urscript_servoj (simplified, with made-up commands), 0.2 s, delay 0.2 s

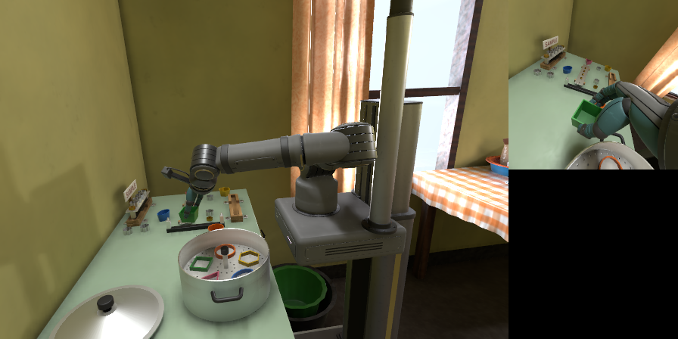R joints -94 70 -90 112 30 63 108, 447 64 176, 41 -10 -91, -24 -97 0, 39, tips 12 14 104, 17 65 105, 4 66 105. Torso joints 576. Base. Camera 356 777 493, -13 -95 -29, -99 14 -4
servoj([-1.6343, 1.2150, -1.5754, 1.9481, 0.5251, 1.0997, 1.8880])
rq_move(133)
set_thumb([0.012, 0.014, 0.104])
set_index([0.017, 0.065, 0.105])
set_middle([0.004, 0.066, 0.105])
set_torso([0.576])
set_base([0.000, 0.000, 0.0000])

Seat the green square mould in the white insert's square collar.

servoj([-1.7210, 1.3347, -1.4960, 1.7696, 0.5900, 1.3289, 2.1380])
rq_move(181)
set_thumb([0.013, 0.021, 0.103])
set_index([0.017, 0.060, 0.105])
set_middle([0.004, 0.065, 0.105])
set_torso([0.577])
set_base([0.000, 0.000, 0.0001])
